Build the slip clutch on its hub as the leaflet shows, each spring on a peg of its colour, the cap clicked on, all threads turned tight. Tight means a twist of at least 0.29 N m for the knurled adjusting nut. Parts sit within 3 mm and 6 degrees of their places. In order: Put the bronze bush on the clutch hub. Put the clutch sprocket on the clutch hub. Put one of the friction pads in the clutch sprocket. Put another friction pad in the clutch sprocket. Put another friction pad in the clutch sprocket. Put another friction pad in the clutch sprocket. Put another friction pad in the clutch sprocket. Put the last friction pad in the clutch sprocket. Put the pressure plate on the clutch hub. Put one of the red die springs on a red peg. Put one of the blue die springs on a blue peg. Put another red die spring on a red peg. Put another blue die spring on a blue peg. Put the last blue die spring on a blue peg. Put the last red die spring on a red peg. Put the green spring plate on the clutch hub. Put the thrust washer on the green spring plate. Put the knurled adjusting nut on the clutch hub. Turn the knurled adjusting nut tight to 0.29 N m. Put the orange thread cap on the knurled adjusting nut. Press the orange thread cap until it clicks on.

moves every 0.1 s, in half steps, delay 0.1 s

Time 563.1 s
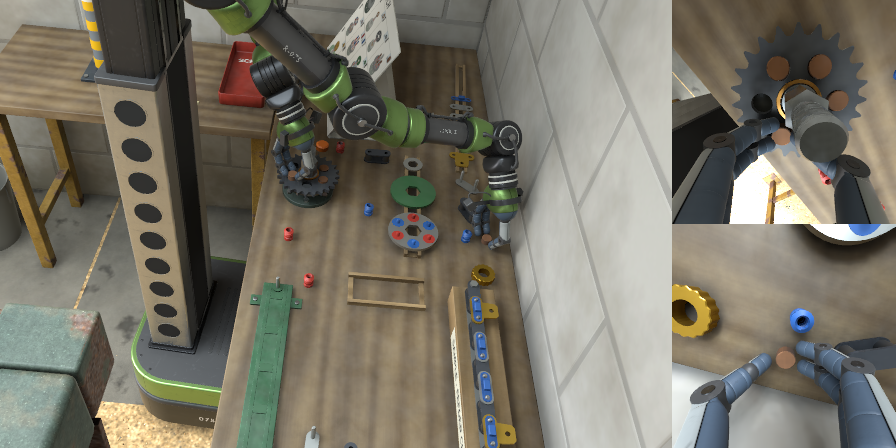C546 R602761501500600500464500593026t500478646i512521647m488521647e518674496 L492748530500600500576500435013t500515645i512486647m488484646e465690626

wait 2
Rt500505500i500494500m500494500 Lt500496499i500504499m500503499
Lt500499500i500501500m500501500
Rt500505500i500494500m500494500 Lt500502500i500499500m500498500
Rt500506500i500494500m500494500 Lt500503500i500497500m500497500
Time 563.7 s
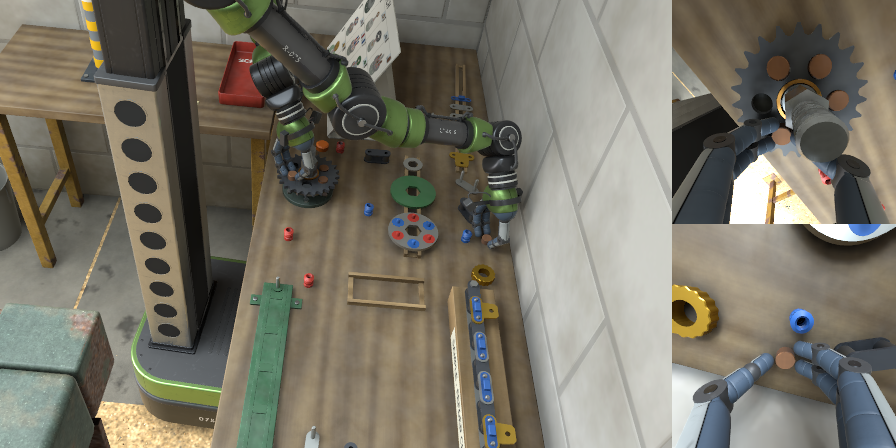C546 R602761501500600500464500593018t500482646i512517647m488517647e518674496 L492748530500600500576500435014t500516645i512486647m488483646e465690626

Rt500501500i500494500m500499500
Ri500494499
R498500499t500504498i500498498m500496498 Li500497500m500501500
Rt500509497i500497498m500493498 Lt500501500m500501500
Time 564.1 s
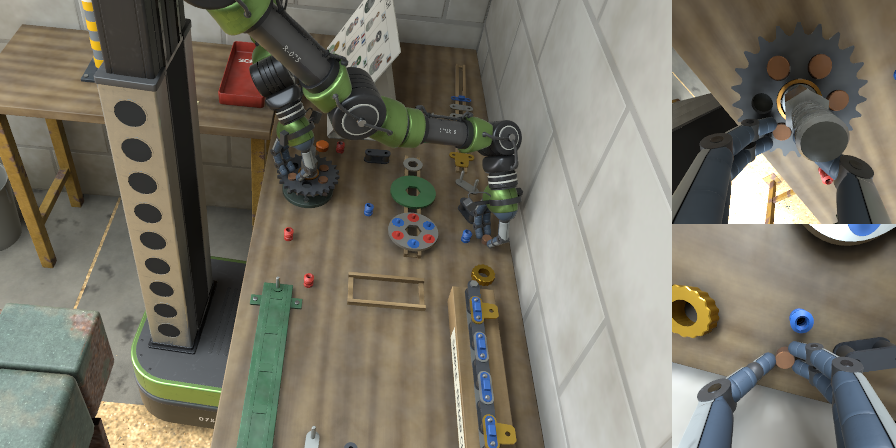C546 R602761501500600500464500593015t500482646i512513647m488516647e518674496 L492748530500600500576500435019t500519645i512483647m488481646e465690626

hold
hold
R496484499i500496499m500493498 L498488499
R494460501 L498464499m500499500
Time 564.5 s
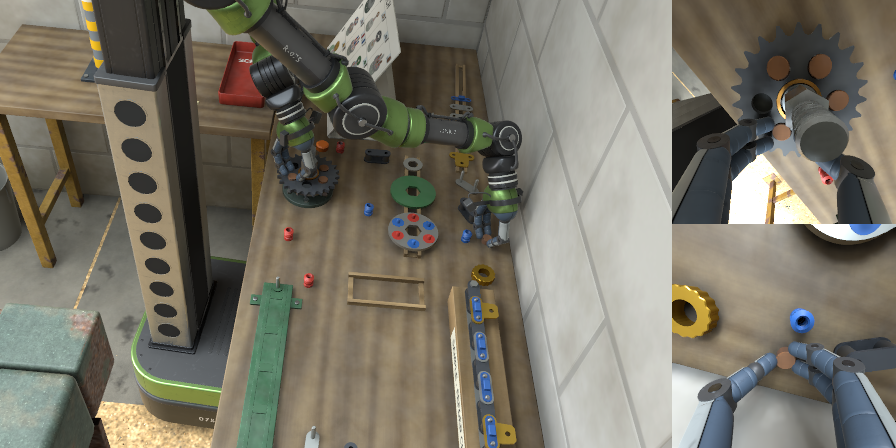C546 R602761501500600500464500593013t500484645i512513647m488515647e518674496 L492748530500600500576500435021t500519645i512481647m488482646e465690626

R476436505500492500500 L496430502500498500500
R448422513500480500500i500495498 L494400505500496500500
R413424519500466500500t500508497i500494498m500492497 L486390522500484500500
R378440526500452500500t500509497m500491497 L471412558500458500500
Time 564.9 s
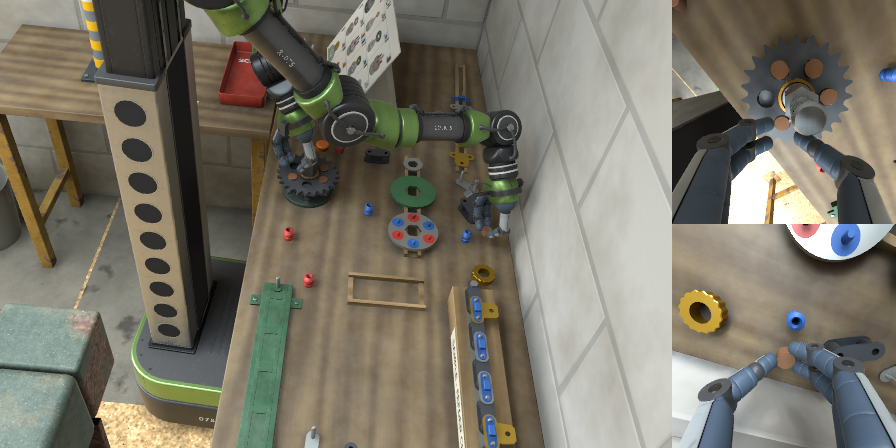C546 R598752502500600500459500591013t500484645i512513647m488515647e506683494 L492737530500600500577500436021t500519645i512481647m488481646e466690626

R352460531500442500500i500493498 L456446595502432501500
R336474534499436502500 L449488617502414501500
R332478536499434502500 L453518615500416500500
R332480536499434502500 L468542589501436498500
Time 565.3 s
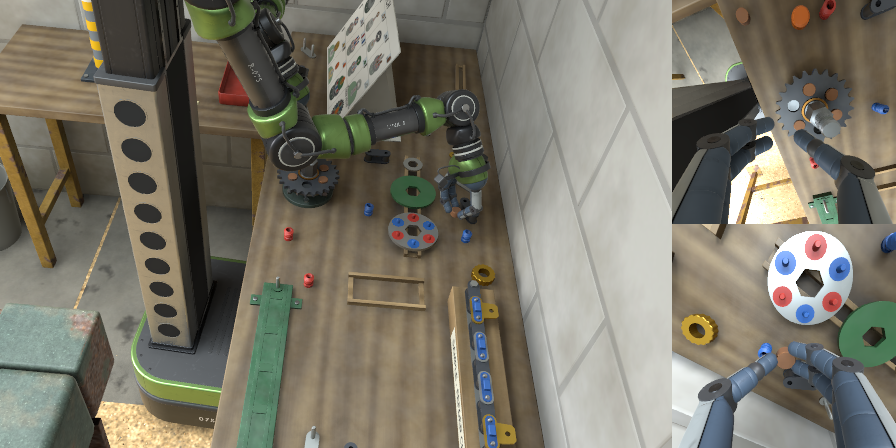C546 R576745507500600500433500574012t500484645i512513647m488515647e479694489 L485728545499600500594501467021t500519645i512481647m488481646e474685637

R334482537500434500500 L482548554501460498500
R332482536502434501500 L492536524501480498500
R332482536502434501500
R332482536502434501500
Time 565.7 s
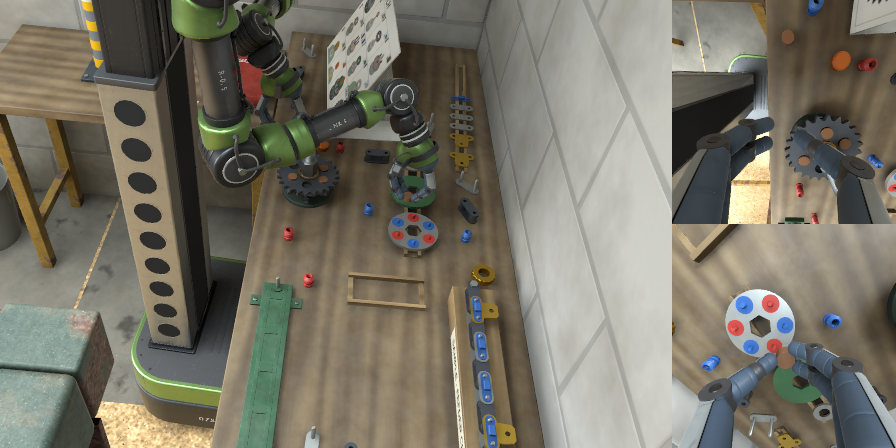C546 R549742514501600500411501545012t500484645i512513647m488515647e455697479 L482735554500600499599500490021t500519645i512481647m488481646e479682640

R332482536502434501500
R332482536500434503500
R337486537500434503500
R343496535500436503500
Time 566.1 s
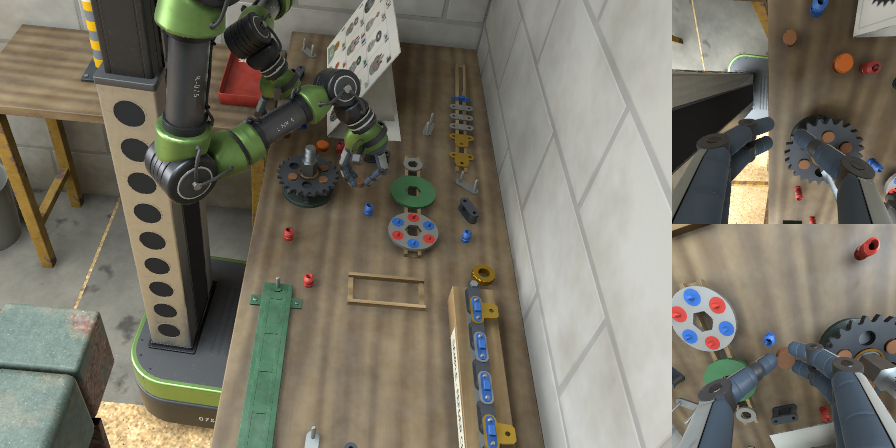C546 R522739520500600499401501510012t500484645i512513647m488515647e439694463 L482735554500600500600500490021t500519645i512481647m488481646e479682640

R363512529502444501500 L498500499
R404534521502462501500
R447548510
R479540504
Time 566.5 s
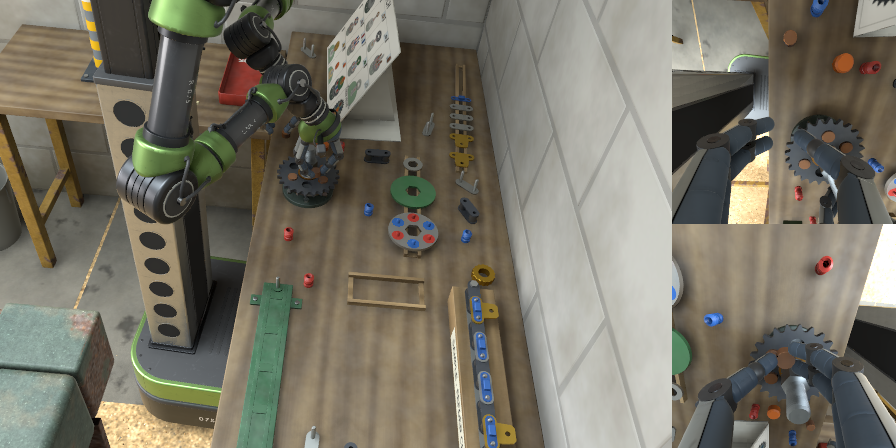C546 R502741524501600500402501481012t500484645i512513647m488515647e438689448 L482735554500600500600500490021t500519645i512481647m488481646e480682640

hold
R499508502
hold
hold
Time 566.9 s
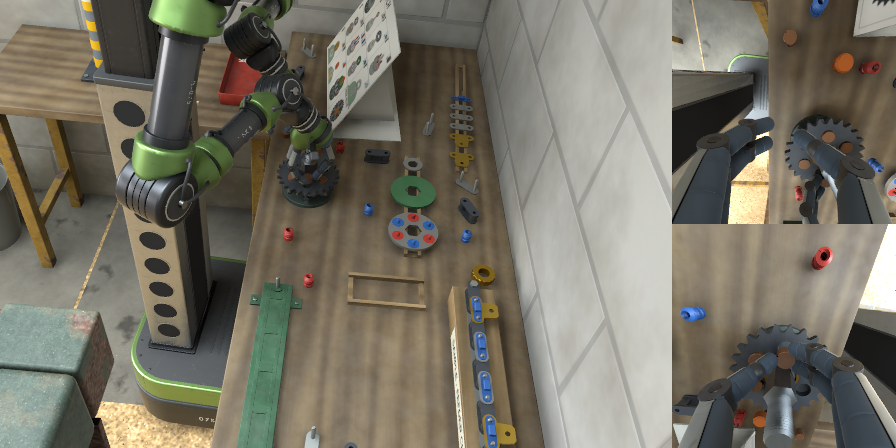C546 R501745525500600500402500480012t500484645i512513647m488515647e438689448 L482735554500600500600500490021t500519645i512481647m488481646e480682640

hold
hold
L500500500
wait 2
R497504498
R497508498
R495516496
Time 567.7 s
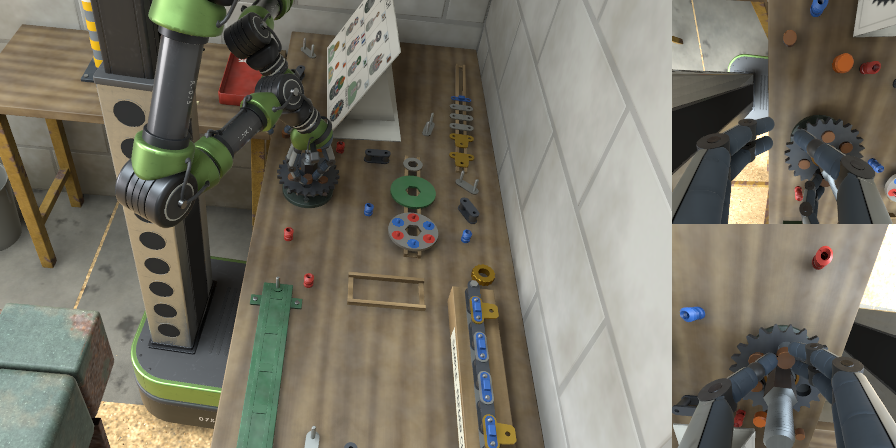C546 R501745524500600500402500480012t500484645i512513647m488515647e438689448 L482735554500600500600500490021t500519645i512481647m488481646e480682640

R497518498
R498516499
hold
hold
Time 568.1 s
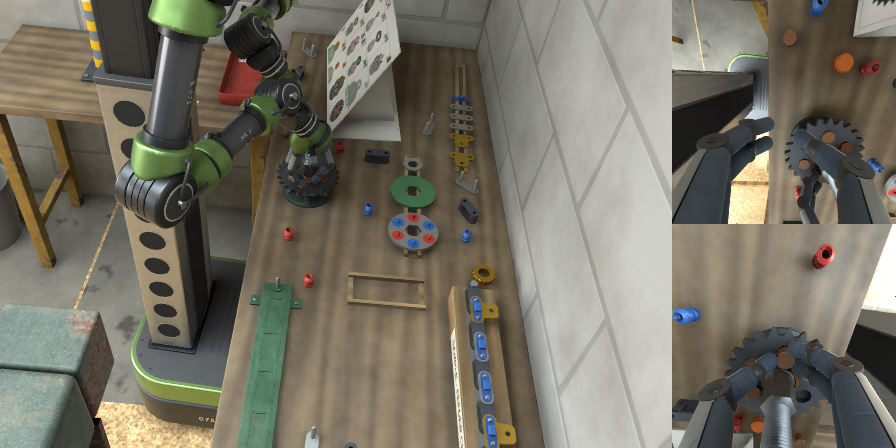C546 R500748524500600500402500480012t500484645i512513647m488515647e438689447 L482735554500600500600500490021t500519645i512481647m488481646e480682640

hold
Rt500506498i500495498m500493498 Lt500505500i500496499m500496500
Rt500502499i500498499m500498499 Lt500513500i500488499m500488500
Rt500499500i500501500m500501500 Lt500521500i500480500m500480500
Rt500498500i500502500m500502500 Lt500525500i500475500m500475500
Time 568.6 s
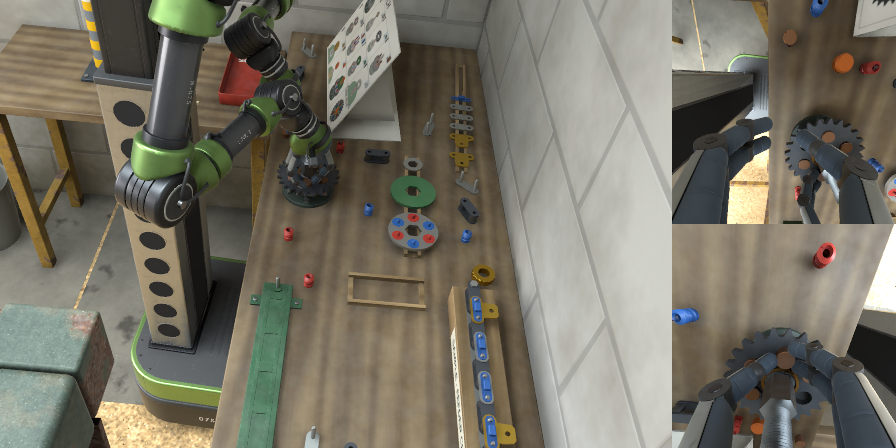C546 R500748524500600500402500480013t500484646i512513647m488515647e438689447 L482735554500600500600500490030t500524645i512477646m488477646e480682640

Rt500497500i500504500m500504500 Lt500527500i500473500m500473500
Rt500497500i500504500m500504500 Lt500526500i500473500m500472500
Lt500520500i500476500m500480500
Rm500503500 Lt500514499i500485499m500485499
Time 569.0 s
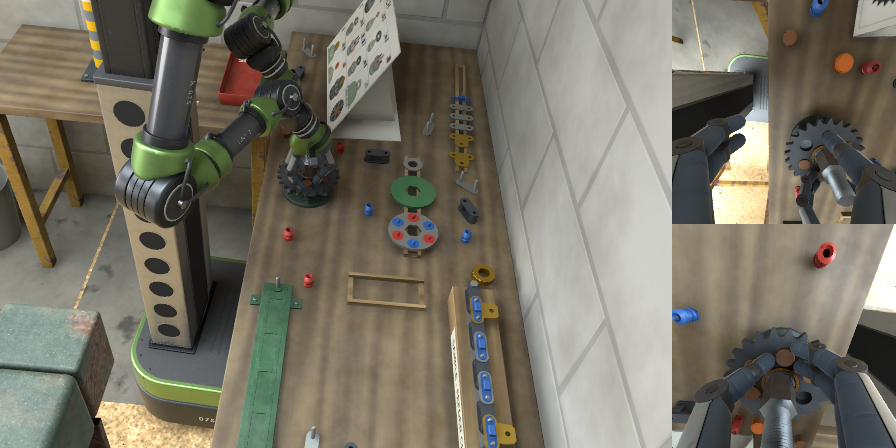C546 R500748524500600500402500480020t500480646i512517647m488519647e438689447 L482735554500600500600500490101t500560646i512442647m488441647e480682640

hold
hold
Rm500500501 L503498500500498500500t500501500m500499500
Rm500499500 L523490502500494500500
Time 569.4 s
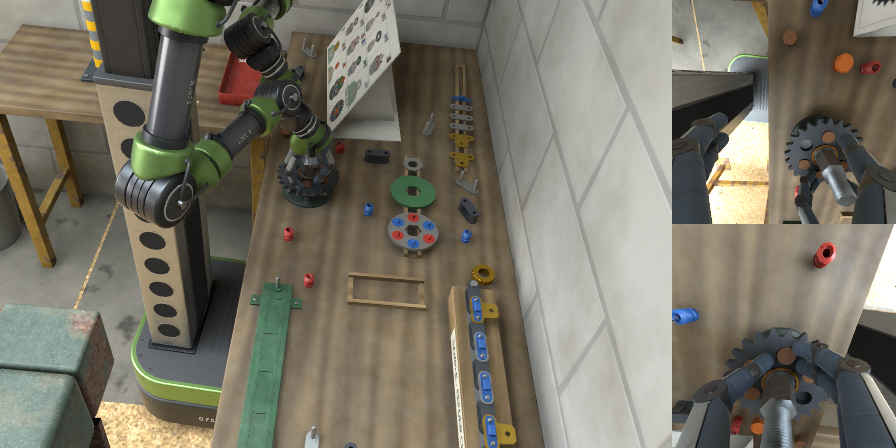C546 R500748524500600500402500480022t500480646i512518647m488521647e438689447 L482735554500600500600500490121t500570645i512431646m488431646e479682640

L548478506500488500500
Rt500501500 L580462510500480500500
L603452513500474500500
L622444514501468498500
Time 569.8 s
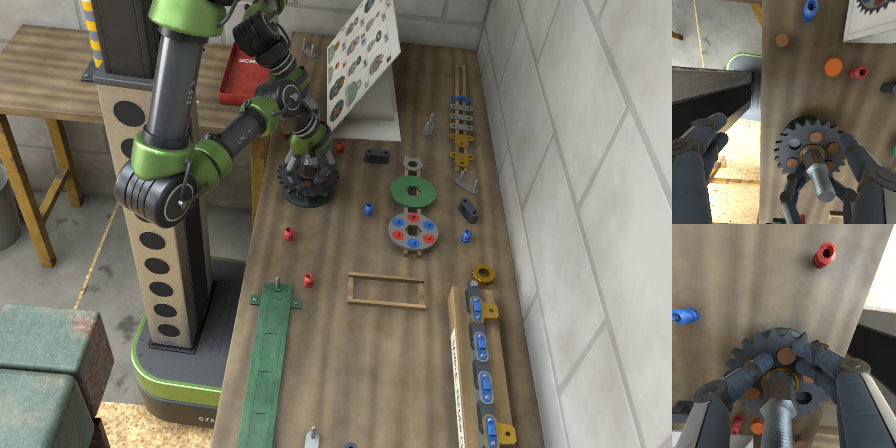C546 R500748524500600500402500480022t500480646i512518647m488520647e438689447 L490732555499600500600501497122t500570645i512431646m488431647e464683640

L635438517501466498500
L646434520501464498500
L653432520501462498500
R500484500 L655430524501460498500
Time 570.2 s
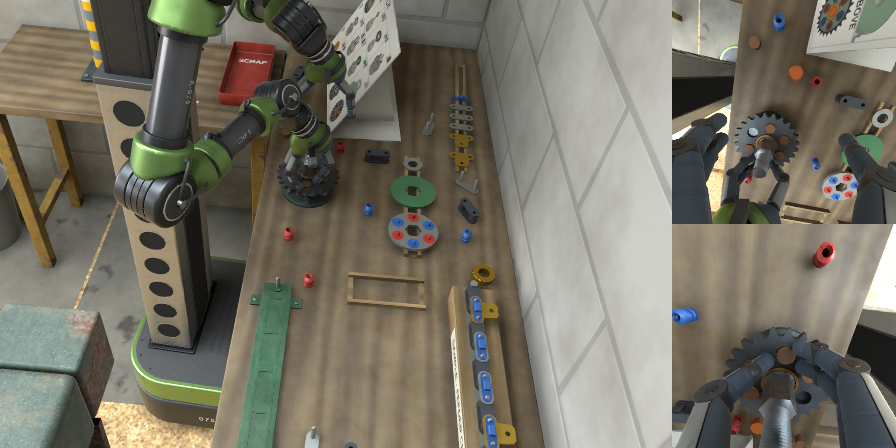C546 R500748524500600500402500480021t500481646i512518647m488520647e438689447 L512722557499600500599501516122t500570645i512431646m488431647e448690620

R500462500 L656430530501460498500
R500428500i500501500 L651430539501460498500
R500396500 L646430552501460498500
R498372509500498500500m500499500 L639430568501458498500
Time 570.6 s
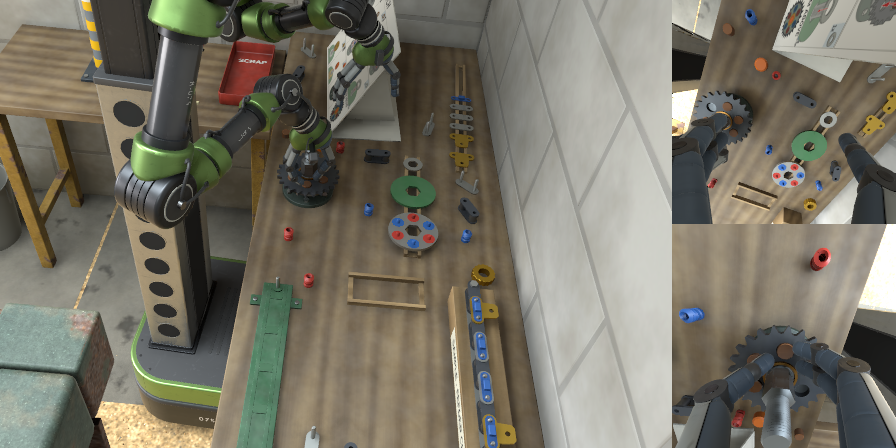C546 R500741524500600500402500480021t500481646i512518647m488520647e438689447 L537711562499600499593501538122t500570645i512431646m488431647e461697597

R495364524 L631430582501458498500
R485400554499496502500 L621432596503458500500
R475462589499494502500 L610436610503458500500
R469520617499490502500 L601438622503458500500
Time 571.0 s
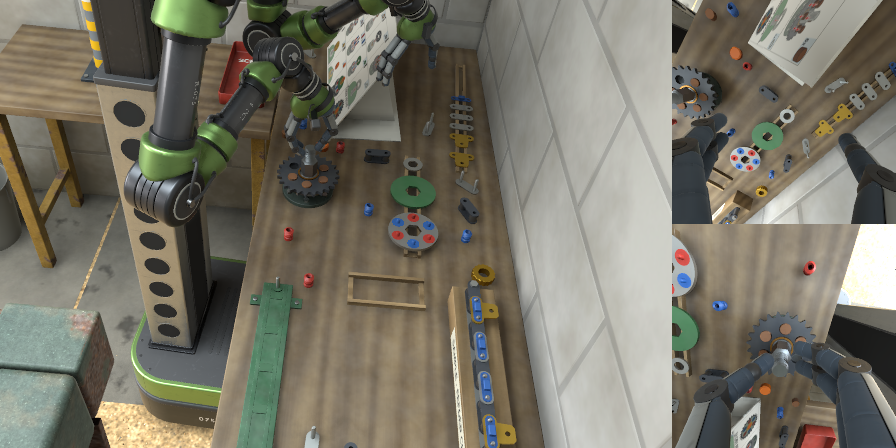C546 R499722529500600500402500479021t500481646i512519647m488519647e445692454 L558700575499600500581501558122t500570645i512431646m488431647e482697587

R465558629500490500500 L592442630501458498500
R464574631500490500500 L587442633501458498500
R462578629500490500500 L583444635501460498500
R462580629500490500500 L582444634501460498500
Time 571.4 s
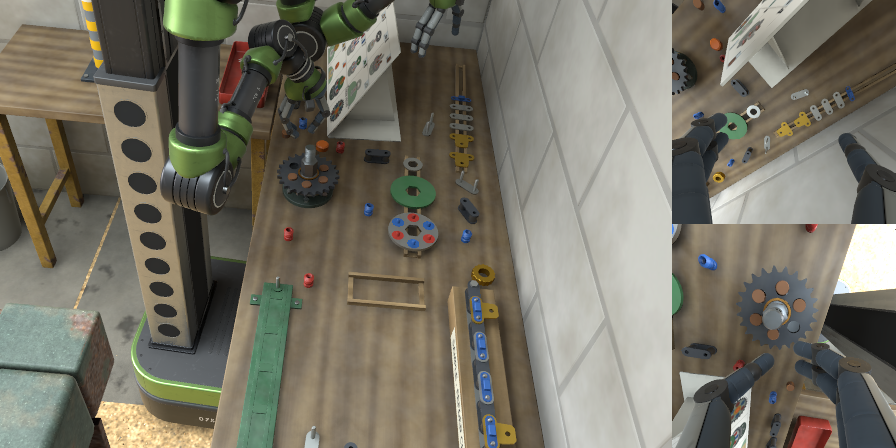C546 R494731549500600499404500473021t500481646i512519647m488519647e454696466 L573691596499600500565501576122t500570645i512431646m488431647e501692589

R462580629502490501500 L580446630501462498500
R465578626502490501500 L570452613501466498500
R467576620502490501500 L554460591503472500500
R472564604503492500500 L535472559503482500500
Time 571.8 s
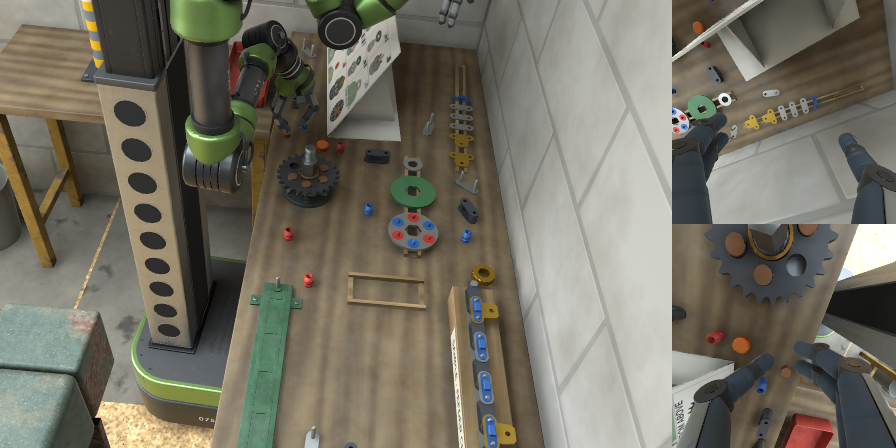C546 R489744570500600499405499468021t500481646i512519647m488519647e458697482 L586683617499600499548501587122t500570645i512431646m488431647e517685596

R476550582503494500500
R483532552 L504492511501496498500
R490518527 L498496499
hold
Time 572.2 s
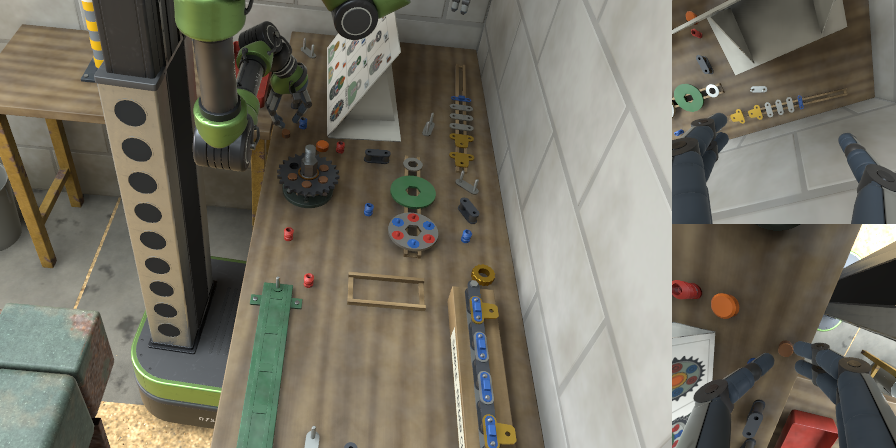C546 R485752583500600499406500465021t500481646i512519647m488519647e459697492 L590680623500600500543500590122t500570645i512431646m488431647e520683597

hold
hold
hold
hold
hold
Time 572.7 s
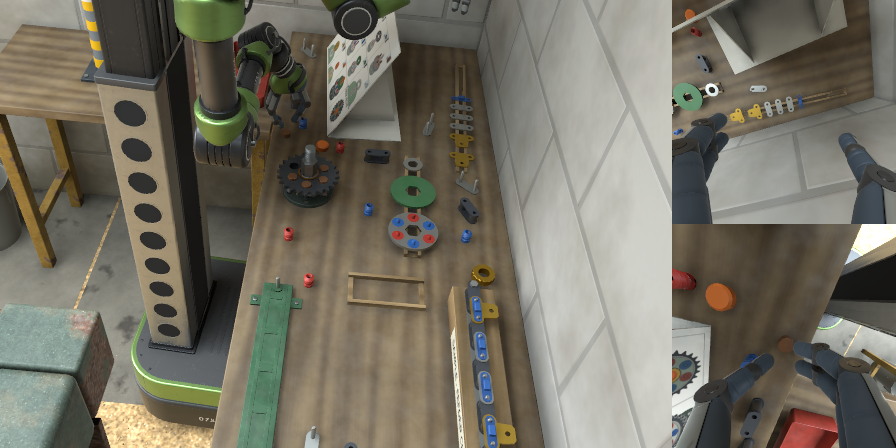C546 R485752584500600500406500465021t500481646i512519647m488519647e459697492 L590680622500600500543500590122t500570645i512431646m488431647e520683597

R497498498
L496496495
hold
hold
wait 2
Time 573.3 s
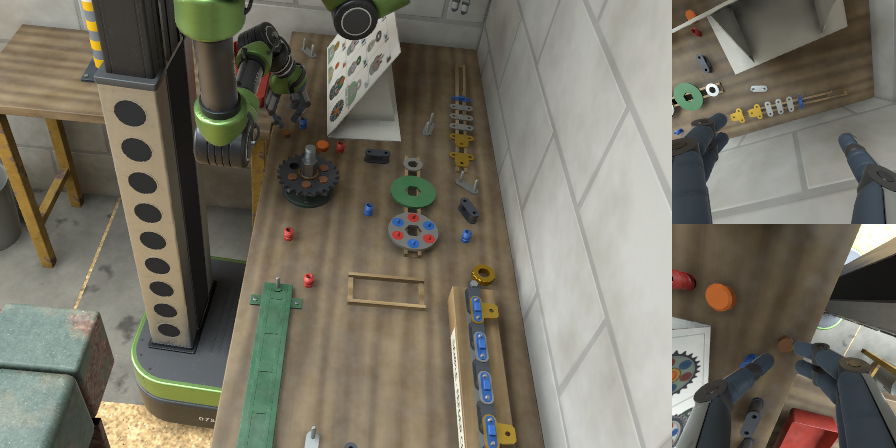C546 R485752584500600500406500465021t500481646i512519647m488519647e459697492 L590680622500600500543500590122t500570645i512431646m488431647e520683597

R498494496 L498494499
R498482496e501482498 L498480499e500482500
R497462498e501464498 L498462499e500464500
R498444499e500448500 L497442498e502446501
R497432500e500444500 L497430498e506440502
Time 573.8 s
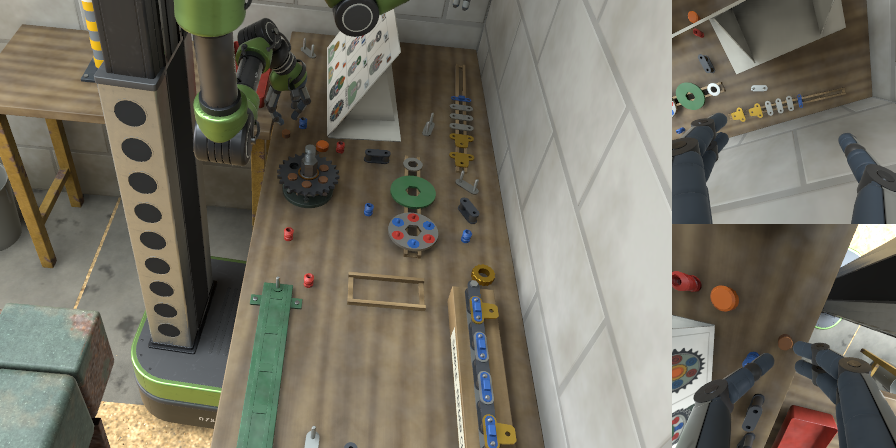C546 R485747584500600500406500465021t500481646i512519647m488519647e459692492 L590675622500600500543500590122t500570645i512431646m488431647e520679597

R498434499e500444500 L496432499e506440502
R498440499e500444500 L497438498e503442500
R498444499e500444500 L497444498e500444500
R498450499e500444500 L497450498e496446499
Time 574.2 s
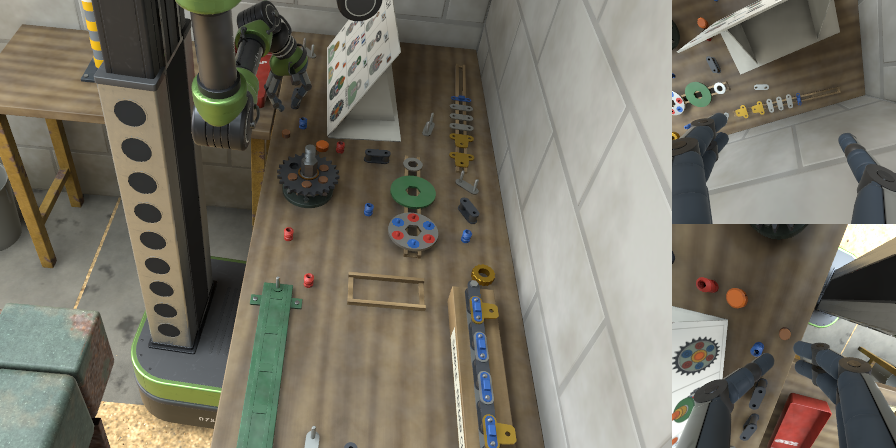C546 R485737584500600500406500465021t500481646i512519647m488519647e459683492 L590665622500600500543500590122t500570645i512431646m488431647e521669597

R498462499e500450500 L497462498e493454500
hold
hold
hold
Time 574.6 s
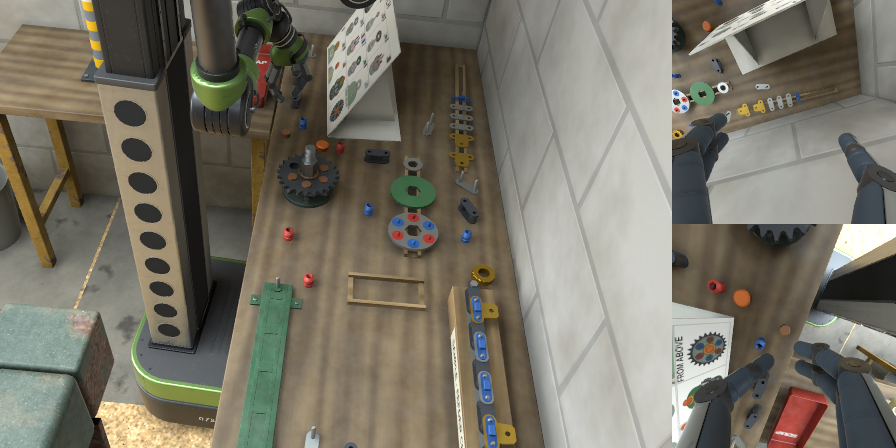C546 R485733584500600500406500465021t500481646i512519647m488519647e459677492 L590661622500600500543500590122t500570645i512431646m488431647e519664597

L498496499
hold
hold
R497520498t500497500i500502500m500502500 L499516482500498500500
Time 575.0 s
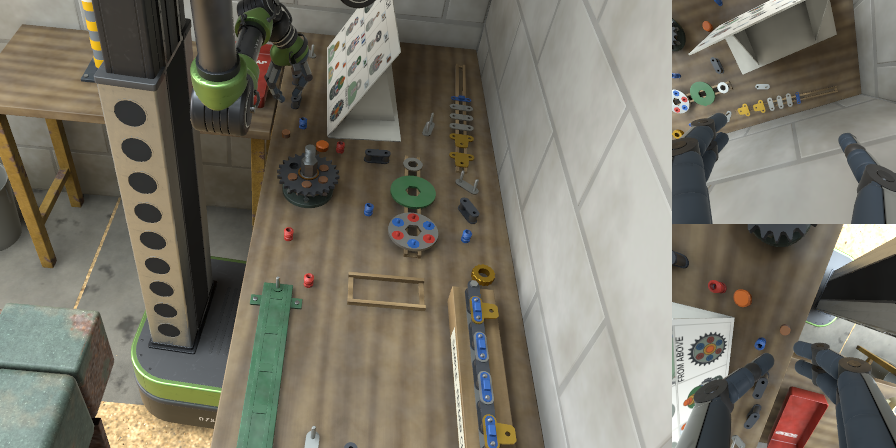C546 R485733584500600500406500465021t500481646i512519647m488519647e459677492 L590661622500600500543500590122t500570645i512431646m488431647e520663597

R498544496i500503500m500503500 L501538463500494500500
R498576496 L501570436500490500500
R499592494 L504592415500486500500
R498590496 L506608402500482500500
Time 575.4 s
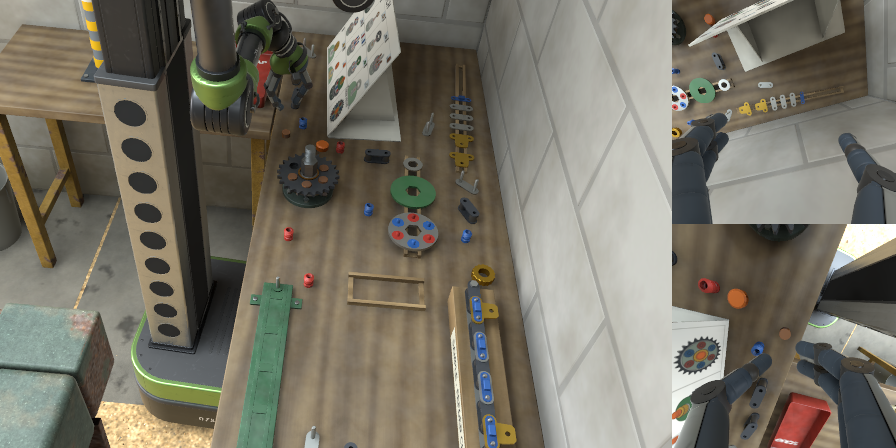C546 R485742584500600500406500465026t500478646i512521647m488522647e459677492 L590670614500600500539500592122t500570645i512431646m488431647e515666593

R498574496 L507616395500480500500
R497546498 L505620394501480498500
L506620392501480498500
L506622392498480499500
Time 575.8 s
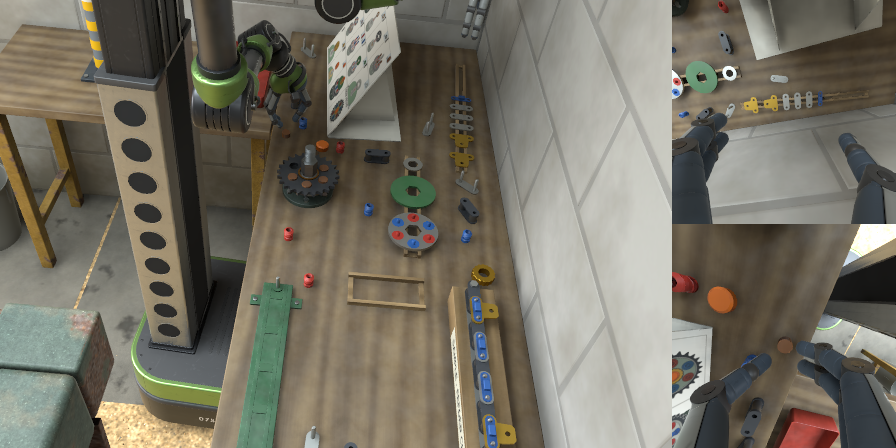C546 R485752583500600500406500465027t500478646i512522647m488522647e460677494 L592689598500600501528499596122t500570645i512431646m488431647e509669587

R498500499 L506622392498480499500
L505622394498480499500
L506620392498480499500
R498500499500498500500 L505620391498480499500
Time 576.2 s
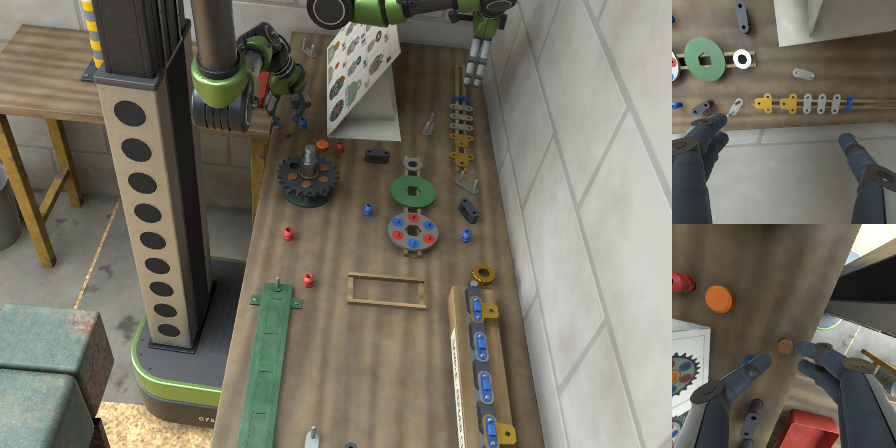C546 R485752583500600500406500465027t500478646i512522647m488522647e460677494 L594709580500600500517500599122t500570645i512431646m488431647e508669582

L503618390500476500500
L498614386500468500500
L491606383498456499500
L478594376498438496500
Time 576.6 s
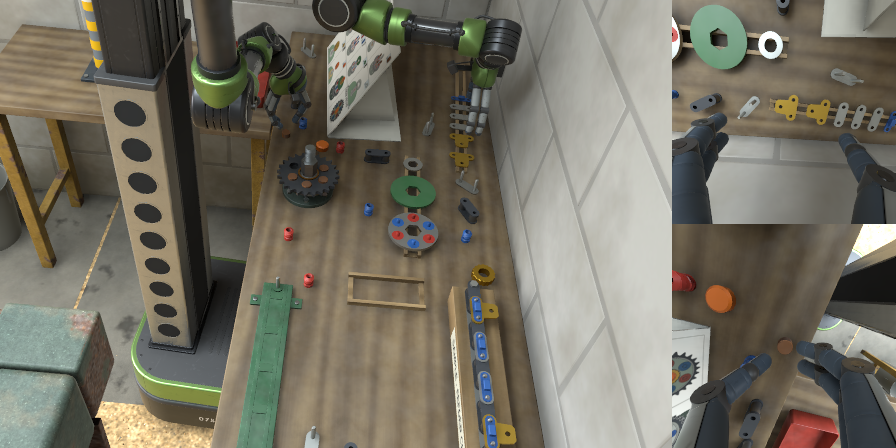C546 R485752583500600500407500464027t500478646i512522647m488522647e460677494 L594729562499600500501500600122t500570645i512431646m488431647e513666574

R498498499 L467580375495422494500
L456556386491410486500
L448534400482406477500
L444516415473406472500
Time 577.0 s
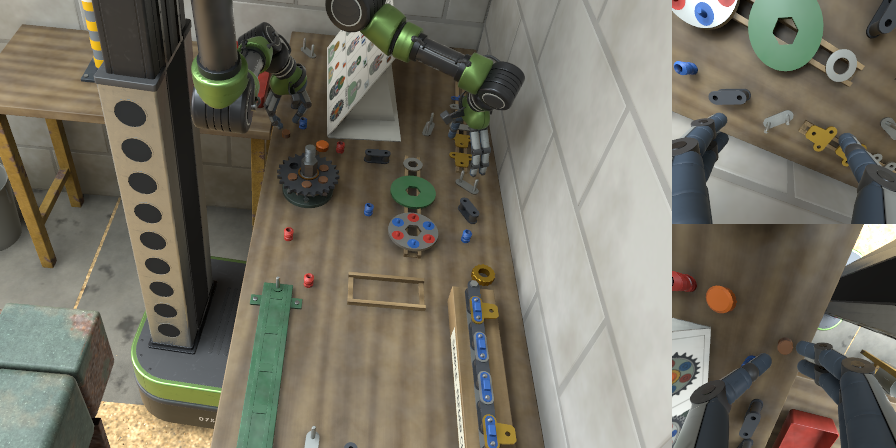C546 R485752583500600500407500464027t500478646i512522647m488522647e460677494 L589740543507600497456506590122t500570645i512431646m488431647e517662566

L441506423468406473500
L441498425465404483500
L442496424468402496500
L445496421473402512500
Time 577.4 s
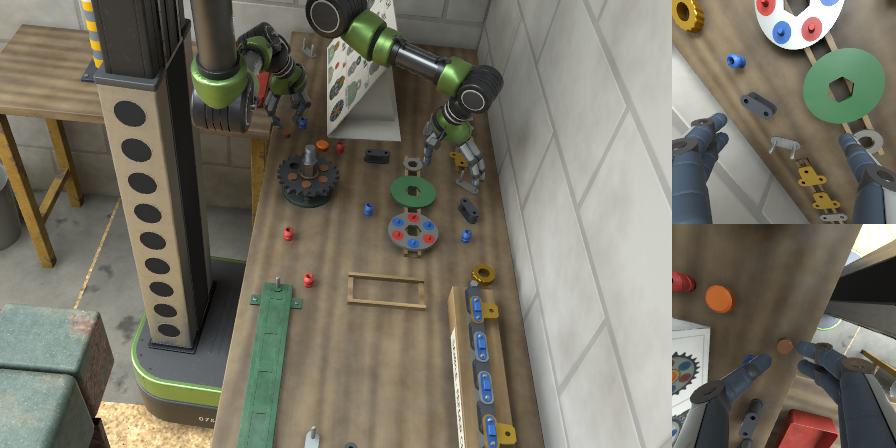C546 R485752583500600500407500464027t500478646i512522647m488522647e460677494 L579741530523597488419525553122t500570645i512431646m488431647e507667569

L446496419480402523500
L449494421492404534500
L449494421503406540500
L449494421508406539500
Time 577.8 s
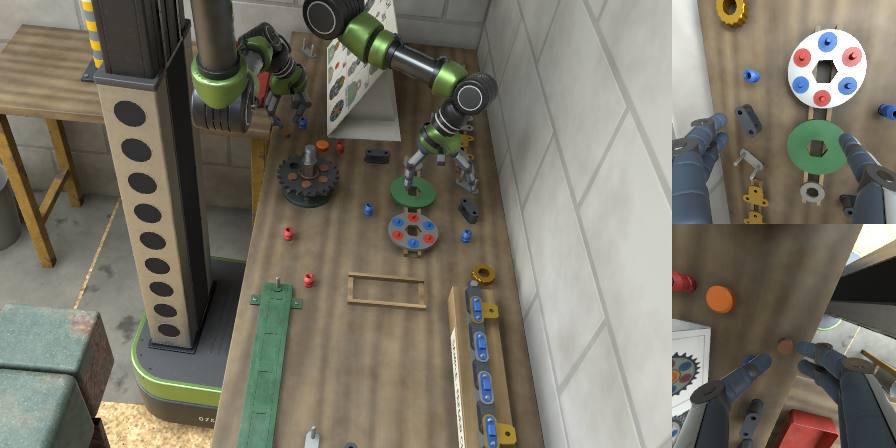C546 R485752583500600500407500464027t500478646i512522647m488522647e460677494 L571741517513599492401513502122t500570645i512431646m488431647e509666566

L448498423509406532500
L450520427506410519500
L453544437502420511500
L465562456499444504500
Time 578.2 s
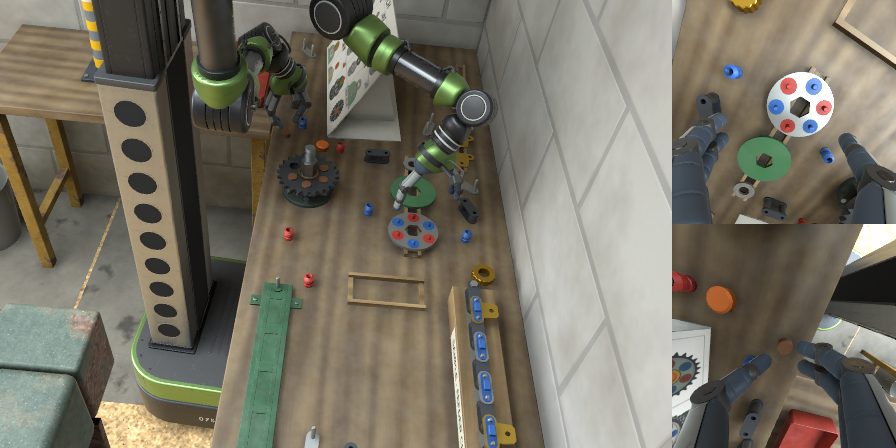C546 R485752583500600500407500464027t500478646i512522647m488522647e460677494 L563743505501600500411501454122t500570645i512431646m488431647e510664562

L481564478499468502500
L492546494
L498524499
hold
